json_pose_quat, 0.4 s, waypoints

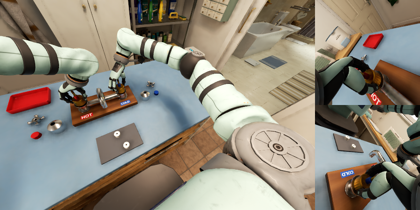R 560 -95 90, 0 1 -100, -47 88 1, 35, tips 12 16 105, 20 64 105, 5 63 105. L 559 86 89, -1 0 -100, -29 -96 0, 35, tips 14 -15 104, 20 -63 105, 6 -62 105. Base. Camera 151 -40 464, 49 -36 -79, -49 -87 8
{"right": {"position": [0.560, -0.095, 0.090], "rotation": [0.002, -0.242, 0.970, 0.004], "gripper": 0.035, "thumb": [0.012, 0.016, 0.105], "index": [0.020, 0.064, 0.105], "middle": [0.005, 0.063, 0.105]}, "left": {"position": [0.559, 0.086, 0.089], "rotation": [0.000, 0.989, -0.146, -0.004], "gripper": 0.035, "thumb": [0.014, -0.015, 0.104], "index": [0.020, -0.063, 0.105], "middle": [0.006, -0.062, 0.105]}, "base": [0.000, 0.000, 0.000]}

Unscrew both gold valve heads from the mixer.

{"right": {"position": [0.559, -0.096, 0.092], "rotation": [0.001, -0.256, 0.967, 0.002], "gripper": 0.020, "thumb": [0.012, 0.028, 0.102], "index": [0.019, 0.055, 0.104], "middle": [0.005, 0.057, 0.104]}, "left": {"position": [0.558, 0.084, 0.090], "rotation": [-0.001, 0.991, -0.132, -0.001], "gripper": 0.020, "thumb": [0.015, -0.030, 0.101], "index": [0.019, -0.054, 0.104], "middle": [0.005, -0.054, 0.103]}}
